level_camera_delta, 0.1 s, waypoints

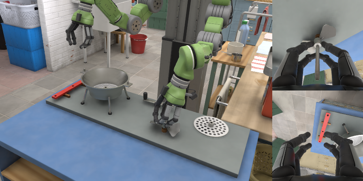R -251 382 1115, -22 95 -21, 94 15 -31, 37, tips 18 -27 147, 18 26 147, -18 26 147, -18 -26 147. L 108 530 737, -32 94 -9, 27 0 -96, 16, tips 19 16 147, 18 -16 146, -18 -6 143, -18 6 143. Base. Camera 595, 2 48 87, 100 -4 0

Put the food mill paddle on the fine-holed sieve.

R500500500500500500501t500500500i500500500m500500500r500500500 L500486500500500499486t500487495i500518493m500508497r500492496 B499500500
